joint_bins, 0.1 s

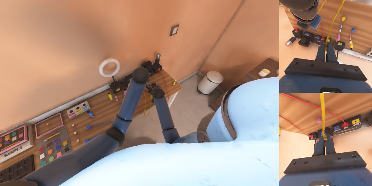R joints 5 -5 108 -4 -53 5, 568 -271 936, 76 -12 -64, 16 99 0, 11. L joints -46 29 102 -14 -107 53, 501 -151 1089, 43 -12 -90, -19 96 -21, 11. Torso joints 745. Base. Camera 96 -21 1656, 51 -16 -85, -30 -95 0

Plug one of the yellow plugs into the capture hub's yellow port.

125 133 120 139 130 113 1 132 128 124 129 128 133 0 128 128 128 128
